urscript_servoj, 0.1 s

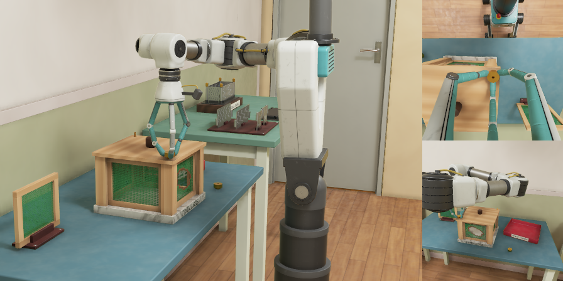R joints 86 46 -80 118 -92 97 -166, 401 -115 963, 0 0 -100, 53 85 0, 22, tips 0 -17 199, 16 9 199, -15 9 199. Torso joints 354. Base. Camera -210 1549 1407, 28 -93 -22, -96 -29 2
servoj([1.4980, 0.8023, -1.4024, 2.0651, -1.5994, 1.6893, -2.8970])
rq_move(222)
set_thumb([0.000, -0.017, 0.199])
set_index([0.016, 0.009, 0.199])
set_middle([-0.015, 0.009, 0.199])
set_torso([0.354])
set_base([0.000, 0.000, 0.0000])

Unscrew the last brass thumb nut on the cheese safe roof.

servoj([1.4977, 0.7987, -1.4025, 2.0654, -1.5985, 1.6893, -2.8767])
rq_move(242)
set_thumb([0.000, -0.016, 0.199])
set_index([0.016, 0.009, 0.200])
set_middle([-0.015, 0.009, 0.200])
